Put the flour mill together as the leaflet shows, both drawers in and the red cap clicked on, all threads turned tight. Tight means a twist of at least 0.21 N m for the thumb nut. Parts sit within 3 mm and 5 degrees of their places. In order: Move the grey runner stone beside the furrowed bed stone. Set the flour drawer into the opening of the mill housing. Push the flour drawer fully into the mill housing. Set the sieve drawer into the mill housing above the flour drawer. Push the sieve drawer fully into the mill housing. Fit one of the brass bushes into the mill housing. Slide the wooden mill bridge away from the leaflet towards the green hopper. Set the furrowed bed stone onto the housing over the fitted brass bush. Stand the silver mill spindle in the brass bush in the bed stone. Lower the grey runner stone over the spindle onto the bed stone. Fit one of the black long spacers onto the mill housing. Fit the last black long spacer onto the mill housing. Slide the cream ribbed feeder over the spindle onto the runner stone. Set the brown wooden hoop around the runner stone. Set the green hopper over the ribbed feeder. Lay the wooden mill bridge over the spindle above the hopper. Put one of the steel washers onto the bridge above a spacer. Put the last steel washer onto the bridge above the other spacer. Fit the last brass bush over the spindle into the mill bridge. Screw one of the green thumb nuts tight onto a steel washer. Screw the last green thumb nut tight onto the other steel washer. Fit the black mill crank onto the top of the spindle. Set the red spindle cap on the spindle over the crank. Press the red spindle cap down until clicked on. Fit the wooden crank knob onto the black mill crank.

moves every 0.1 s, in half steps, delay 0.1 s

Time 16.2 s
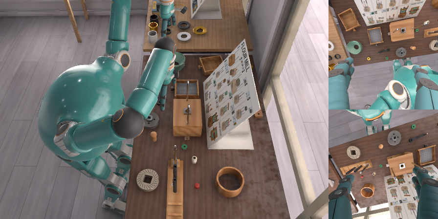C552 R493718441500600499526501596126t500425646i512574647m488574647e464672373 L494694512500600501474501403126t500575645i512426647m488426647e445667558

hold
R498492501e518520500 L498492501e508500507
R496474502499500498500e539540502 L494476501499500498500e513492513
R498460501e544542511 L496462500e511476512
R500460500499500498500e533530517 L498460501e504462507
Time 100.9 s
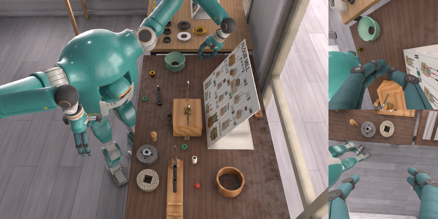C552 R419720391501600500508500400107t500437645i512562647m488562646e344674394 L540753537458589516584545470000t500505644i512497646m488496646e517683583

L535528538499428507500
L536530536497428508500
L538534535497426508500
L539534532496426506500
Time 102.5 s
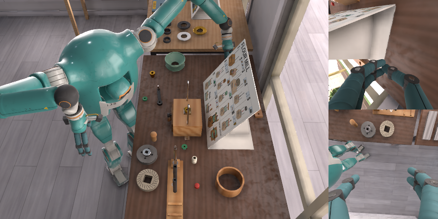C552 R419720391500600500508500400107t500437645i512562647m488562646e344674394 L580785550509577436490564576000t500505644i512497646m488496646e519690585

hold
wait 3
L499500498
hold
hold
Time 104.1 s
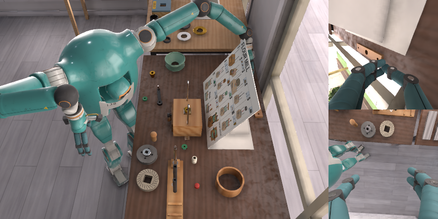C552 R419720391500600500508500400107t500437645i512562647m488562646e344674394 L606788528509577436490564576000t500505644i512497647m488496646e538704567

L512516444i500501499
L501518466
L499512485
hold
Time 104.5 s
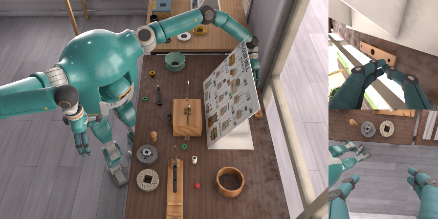C552 R419720391500600500508500400107t500437645i512562647m488562646e344674394 L610792516509576436491565576000t500505644i512497646m488496646e542707559

hold
hold
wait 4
L499510494
L500522487
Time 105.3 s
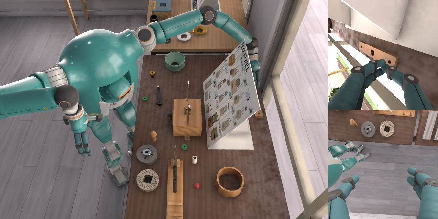C552 R419720391500600500508500400107t500437645i512562647m488562646e344674394 L610793515509576436491565576000t500505644i512497646m488496646e542707559

L500526487501500502500
L500522491
L500518496
L499514498
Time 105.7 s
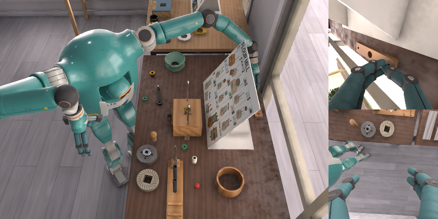C552 R419720391500600500508500400107t500437645i512562647m488562646e344674394 L610797513509577436490564576000t500505644i512497646m488496646e543710556

L500508500
Lt500498499i500503499m500503499
Lt500491495i500510495m500509495
Lt500488493i500512494m500512494
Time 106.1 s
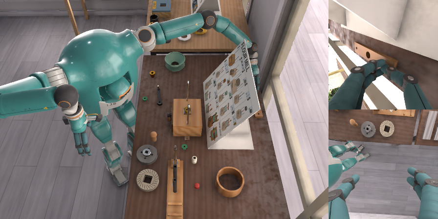C552 R419720391501600500508500400107t500437645i512562647m488562646e344674394 L610799513509576436490564576000t500503643i512496646m488496646e543711556

L500504500t500495497i500507497m500506497
L501502515t500502501i500501500m500501500
L501502533502500499500t500504501i500499500m500499500
L501502547504500500500m500499500
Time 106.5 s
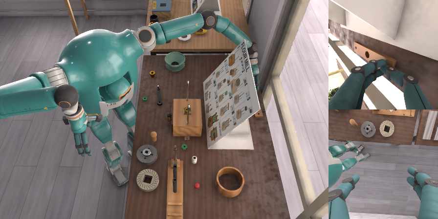C552 R419720391500600500508500400107t500437645i512562647m488562646e344674394 L610799514509576436490565576000t500502643i512497646m488496646e543712556

L501502551t500494497i500507496m500507497
L502502553503500501500t500485491i500515492m500514493
L501502551504500500500t500481487i500518490m500518490
L501500551504498500500t500487491i500513493m500512493
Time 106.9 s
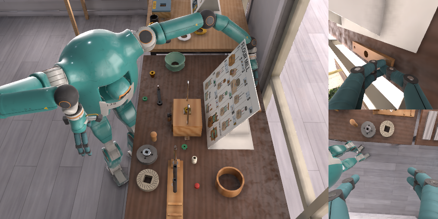C552 R419720391500600500508500400107t500437645i512562647m488562646e344674394 L610799525509578438490563577000t500501642i512498645m488498645e543713558

L501500555507496501500t500494496i500509496m500506497
L502500562510494502500t500501500i500502500m500501500
L500498567511492504500t500506502i500497502m500496502
L501498569513492503500
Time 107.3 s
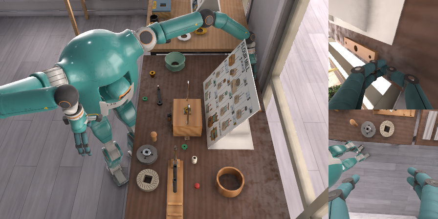C552 R419720391500600500508500400107t500437645i512562647m488562646e344674394 L611799538510582443487558580000t500503642i512498646m488497645e542713561

L502500566513492503500
L502500566513490503500
L501500569513488503500
L501500569513486503500t500492496i500506496m500507496
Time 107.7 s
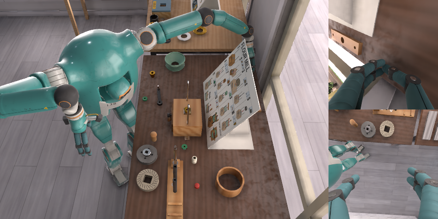C552 R419720391500600500508500400107t500437645i512562647m488562646e344674394 L611799553512587451480550584000t500506643i512496647m488494646e541713564

L501500569513486503500t500488494i500510495m500511495
L496500567513486504500t500488494i500510495
L491500565513486504500t500495498i500504498m500504498
L477500561513486504500t500502501i500499501m500499501
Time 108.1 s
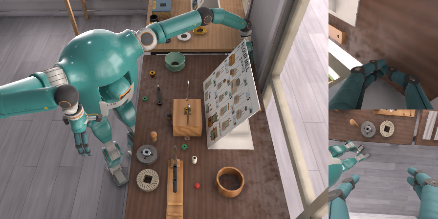C552 R419720391500600500508500400107t500437645i512562647m488562646e344674394 L611799568514591462469541586000t500503641i512498645m488497645e540713566

L463500555512488505500t500504502i500497501m500498501
L451498541509490504500i500498501m500498501
L440500528506492504500m500499500
L435500517505494502500
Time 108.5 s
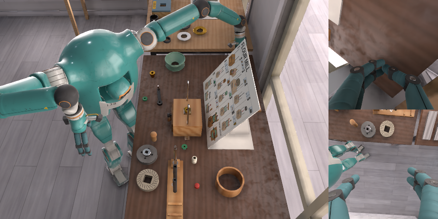C552 R419720391500600500508500400107t500437645i512562647m488562646e344674394 L602799579514594470461533586000t500506643i512495646m488495646e536706571

L431498510504496503500t500491496i500508497m500507497
L431498506504496503500t500481490i500516492m500515493
L430500504503496501500t500480489i500517491m500516492
L432500503501496502500t500488493i500511494m500510495
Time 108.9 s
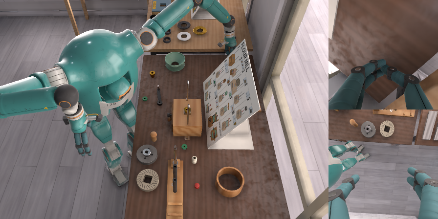C552 R419720391500600500508500400107t500437645i512562647m488562646e344674394 L587799581514595473457530585000t500502642i512498646m488498645e527694579

L435500504t500495497i500505497m500504498
L440500501501498502500t500502500i500500499m500499500
L446500500t500504501i500498501m500497501
L447500502500498500500
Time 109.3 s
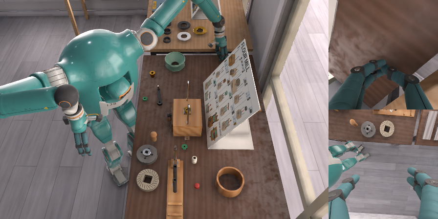C552 R419720391500600500508500400107t500437645i512562647m488562646e344674394 L573799582515596474455529584000t500504642i512497646m488496645e520686583

L448500504500496500500t500502501
L449500501
L449500501499498503500
L456500502
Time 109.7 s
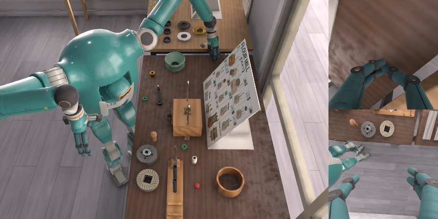C552 R419720391500600500508500400107t500437645i512562647m488562646e344674394 L562799582515596475454530584000t500506643i512496646m488495646e513682585

L463500503500498500500m500501500
L479500502t500500501
Lt500491496i500508496m500508497
Lt500488494i500510495m500510495
